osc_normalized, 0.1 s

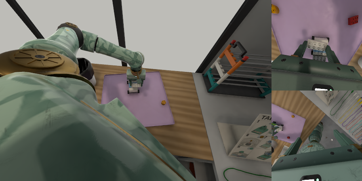R 391 -130 521, 0 0 -100, 0 -100 0, 110. L 376 359 133, 1 -1 -100, -70 71 -1, 63. Base. Head 47 56. Camera 89 52 684, 38 41 -83, 73 -68 0

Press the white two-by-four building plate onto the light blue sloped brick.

[0.000, 0.000, 0.000, 0.000, 0.000, 0.000, -1.00, 0.018, 0.079, -0.011, 0.002, 0.006, 0.056, 0.06, 0.000, 0.000, 0.000, 0.000, 0.000]
